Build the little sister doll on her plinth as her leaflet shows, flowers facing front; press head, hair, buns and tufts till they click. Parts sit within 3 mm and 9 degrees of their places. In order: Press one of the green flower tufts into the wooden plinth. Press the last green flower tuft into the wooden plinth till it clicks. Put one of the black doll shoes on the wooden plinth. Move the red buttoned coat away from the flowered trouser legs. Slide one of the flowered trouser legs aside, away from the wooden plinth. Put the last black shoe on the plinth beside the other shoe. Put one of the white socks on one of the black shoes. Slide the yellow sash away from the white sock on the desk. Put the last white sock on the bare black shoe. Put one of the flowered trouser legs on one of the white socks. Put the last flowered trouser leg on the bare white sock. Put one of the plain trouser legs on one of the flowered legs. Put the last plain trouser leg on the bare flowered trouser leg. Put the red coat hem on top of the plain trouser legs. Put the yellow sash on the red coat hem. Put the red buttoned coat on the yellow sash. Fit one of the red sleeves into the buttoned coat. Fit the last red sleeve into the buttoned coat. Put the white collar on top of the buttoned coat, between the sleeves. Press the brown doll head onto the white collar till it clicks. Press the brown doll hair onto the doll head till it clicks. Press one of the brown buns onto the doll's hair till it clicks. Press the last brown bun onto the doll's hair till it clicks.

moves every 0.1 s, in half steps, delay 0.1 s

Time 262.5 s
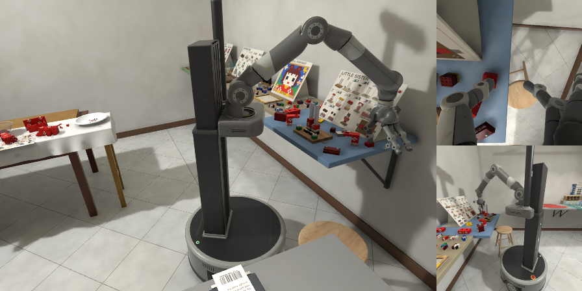C527 R677652535501600497536497407059t500457676i530624657m500540678r470624657e595527550

R500476500
R500470500
R500468500
R500472500
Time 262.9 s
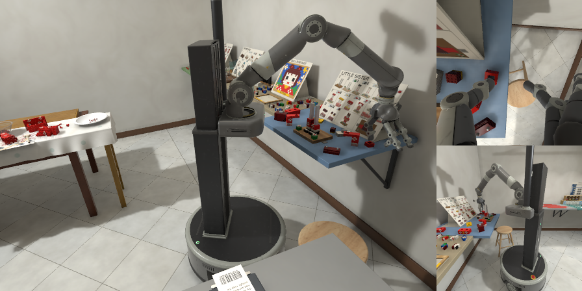C527 R677647535502600497536496407059t500457676i530624657m500540678r470624657e593524550

R500484500e493494492
hold
hold
hold
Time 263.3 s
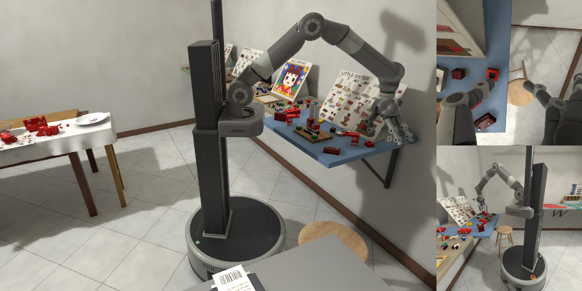C527 R677643535502600497536496407059t500457676i530624657m500540678r470624657e592523549

R497498516502510501500t500496500m500504500
R492498530502518501500t500493500m500507500
R485500544504520502500
R479504548506518501500
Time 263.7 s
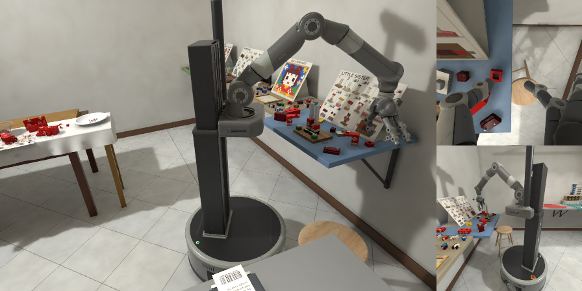C527 R676643538501600498529497404065t500455676i530624657m500543678r470624657e592522551

R485516530
R493522510
R499518502
R500506500500502500500
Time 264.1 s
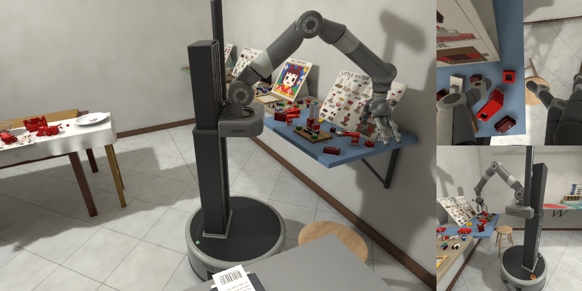C527 R673646545500600500522500402072t500451676i530624657m500547678r470624657e591522554

hold
R501498498500500500500
hold
R500502500t500504500m500496500
